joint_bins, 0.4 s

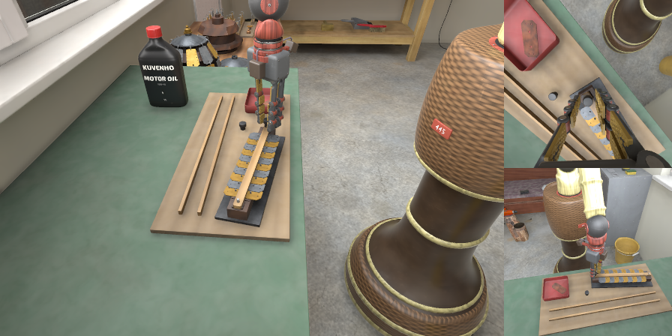R joints 15 31 36 80 0 33 -46, 615 -152 82, 0 0 -100, -51 86 0, 33. Torso joints 324. Camera 824 507 504, -18 -74 -65, -97 26 -2

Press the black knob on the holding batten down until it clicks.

128 123 126 131 128 133 128 63 128
